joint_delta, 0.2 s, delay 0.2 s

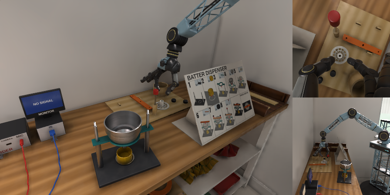R joints 56 57 25 81 -5 51 -22, 692 -434 107, 12 28 -95, 96 -27 4, 36, tips 0 -31 176, 30 125 157, 0 28 178, -30 125 157. Torso joints 547. Camera 465 406 520, 32 -82 -47, -93 -37 2

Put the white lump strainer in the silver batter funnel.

R499503498502499494501501t500500500i500500499m500501500r500501500
